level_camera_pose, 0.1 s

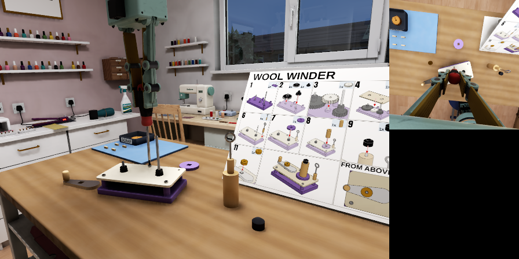R -122 51 600, 0 100 0, 75 0 -66, 31. Base. Camera 270, -1 22 98, 100 4 0
R470513400500600500575500434031 B500500500

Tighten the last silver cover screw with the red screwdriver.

R470513400500600500546500411000
